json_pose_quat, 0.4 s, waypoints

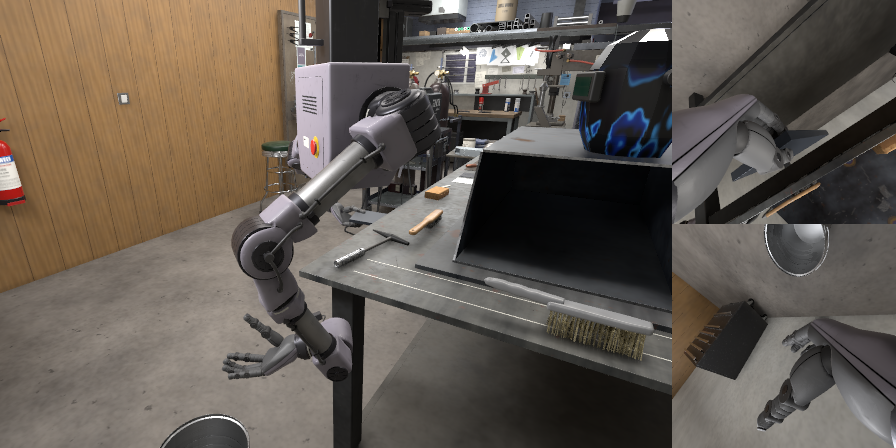R -296 -108 545, -84 34 41, -42 6 -91, 96, tips 15 -12 123, 26 105 124, 5 106 125, -16 106 122, -40 102 103. L 279 543 574, 60 -74 31, -21 23 95, 9, tips 14 -40 123, 22 -64 126, 5 -65 126, -12 -64 122, -31 -59 109. Base. Camera -315 -867 1097, 30 89 -35, 95 -32 0
{"right": {"position": [-0.296, -0.108, 0.545], "rotation": [0.673, -0.464, -0.279, 0.504], "gripper": 0.096, "thumb": [0.015, -0.012, 0.123], "index": [0.026, 0.105, 0.124], "middle": [0.005, 0.106, 0.125], "ring": [-0.016, 0.106, 0.122], "little": [-0.040, 0.102, 0.103]}, "left": {"position": [0.279, 0.543, 0.574], "rotation": [0.759, 0.558, 0.191, 0.276], "gripper": 0.009, "thumb": [0.014, -0.040, 0.123], "index": [0.022, -0.064, 0.126], "middle": [0.005, -0.065, 0.126], "ring": [-0.012, -0.064, 0.122], "little": [-0.031, -0.059, 0.109]}, "base": [0.000, 0.000, 0.000]}

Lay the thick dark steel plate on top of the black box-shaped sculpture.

{"right": {"position": [-0.295, -0.107, 0.545], "rotation": [0.673, -0.463, -0.280, 0.504]}, "left": {"position": [0.267, 0.577, 0.641], "rotation": [0.783, 0.554, 0.155, 0.238], "gripper": 0.000, "thumb": [0.021, -0.076, 0.101], "index": [0.020, -0.036, 0.115], "middle": [0.005, -0.050, 0.121], "ring": [-0.012, -0.056, 0.120], "little": [-0.030, -0.057, 0.109]}}
